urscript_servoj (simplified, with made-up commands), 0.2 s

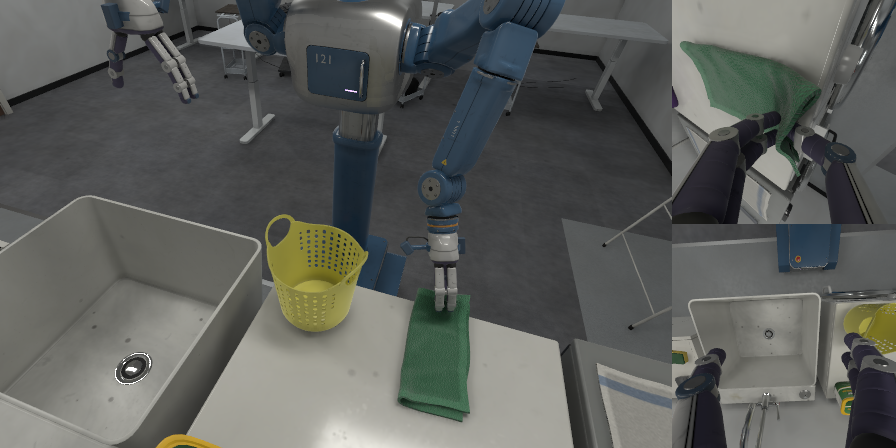R joints 161 0 84 0 -76 -90, 547 -225 392, 0 0 -100, 0 100 0, 126, tips 0 -75 146, 12 74 147, -12 74 147. L joints 128 22 117 -144 -30 130, 550 363 41, 46 26 -85, -86 -9 -50, 2, tips 0 9 147, 12 -12 147, -12 -9 148. Torso joints 774. Camera 1067 277 650, -72 -21 -66, -31 95 4
right: servoj([2.8096, 0.0003, 1.4739, -0.0003, -1.3197, -1.5708])
right: rq_move(0)
right: set_thumb([0.000, -0.075, 0.146])
right: set_index([0.012, 0.074, 0.147])
right: set_middle([-0.012, 0.074, 0.147])
left: servoj([2.2414, 0.3919, 2.0455, -2.5174, -0.5219, 2.2669])
left: rq_move(250)
left: set_thumb([0.000, 0.009, 0.147])
left: set_index([0.012, -0.012, 0.147])
left: set_middle([-0.012, -0.009, 0.148])
set_torso([0.774])

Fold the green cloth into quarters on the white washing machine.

left: servoj([2.2369, 0.3928, 2.0494, -2.5270, -0.5280, 2.2760])
left: rq_move(255)
left: set_thumb([0.000, 0.004, 0.145])
left: set_index([0.012, -0.006, 0.146])
left: set_middle([-0.012, -0.001, 0.147])
